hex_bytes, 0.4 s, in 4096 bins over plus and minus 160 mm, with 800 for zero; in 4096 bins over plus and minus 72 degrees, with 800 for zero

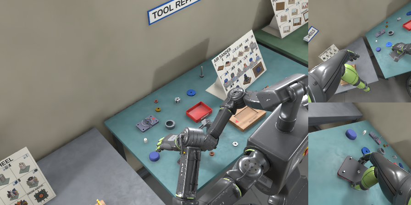R 53 1392 1010, -1 100 2, -76 -2 65, 70, tips 15 4 124, 24 88 126, 7 89 125, -9 40 60, -21 40 54. L -14 1019 759, 0 100 0, 72 0 -69, 96, tips 15 12 123, 21 -106 124, 4 -106 125, -13 -107 122, -28 -104 102. Base. Camera 2266, -7 69 72, 100 10 0

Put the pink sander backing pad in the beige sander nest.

7EB8007648047FB82D6E88008008008008008008008008007F580B7E77FA8127E6800800800800800800000800800800800800800800800800800800800800800800800800800
